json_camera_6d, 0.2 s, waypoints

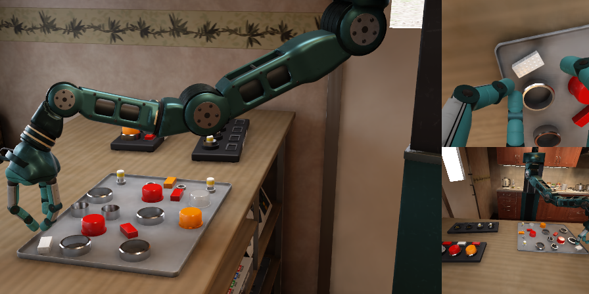R -348 144 1144, 1 95 32, 82 -19 53, 40, tips 0 -10 152, 56 33 153, -9 5 152. Base. Camera 1405, -1 -95 -31
{"arm": {"position": [-0.348, 0.144, 1.144], "rotation": [-0.567, -0.260, 0.782, 0.824, -0.188, 0.535], "gripper": 0.040, "thumb": [0.000, -0.010, 0.152], "index": [0.056, 0.033, 0.153], "middle": [-0.009, 0.005, 0.152]}, "base": [0.000, 0.000, 0.000]}

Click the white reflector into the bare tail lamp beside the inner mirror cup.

{"arm": {"position": [-0.350, 0.153, 1.144], "rotation": [-0.568, -0.260, 0.781, 0.823, -0.180, 0.538], "gripper": 0.040, "thumb": [0.000, -0.011, 0.152], "index": [0.057, 0.032, 0.152], "middle": [-0.009, 0.005, 0.152]}, "base": [0.000, 0.000, 0.000]}
